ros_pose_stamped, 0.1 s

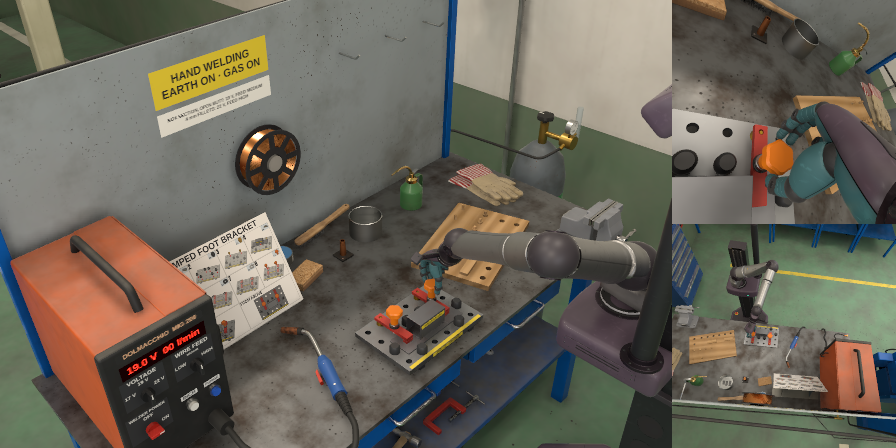R 509 186 107, -1 1 -100, 91 -42 -1, 46, tips 14 16 124, 24 77 125, 6 77 125, -10 40 66, -22 39 59. Base. Camera -437 1335 1332, 63 -54 -57, -67 -74 -5
pose: {position: {x: 0.5091, y: 0.1864, z: 0.1072}, orientation: {x: -0.843, y: -0.538, z: 0.004, w: 0.006}}
gripper: {position: 0.0464}
thumb: {thumb_x: 0.0144, thumb_y: 0.0159, thumb_z: 0.1242}
index: {index_x: 0.0239, index_y: 0.0771, index_z: 0.1252}
middle: {middle_x: 0.0063, middle_y: 0.0775, middle_z: 0.1253}
ring: {ring_x: -0.0101, ring_y: 0.0399, ring_z: 0.0660}
little: {little_x: -0.0217, little_y: 0.0389, little_z: 0.0594}
base: {forward: 0.0000, left: 0.0000, turn_left: 0.000}

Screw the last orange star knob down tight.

pose: {position: {x: 0.5096, y: 0.1866, z: 0.1078}, orientation: {x: -0.774, y: -0.633, z: 0.000, w: 0.002}}
thumb: {thumb_x: 0.0145, thumb_y: 0.0155, thumb_z: 0.1242}
index: {index_x: 0.0240, index_y: 0.0768, index_z: 0.1252}
middle: {middle_x: 0.0063, middle_y: 0.0773, middle_z: 0.1253}
ring: {ring_x: -0.0102, ring_y: 0.0398, ring_z: 0.0661}
little: {little_x: -0.0215, little_y: 0.0393, little_z: 0.0594}
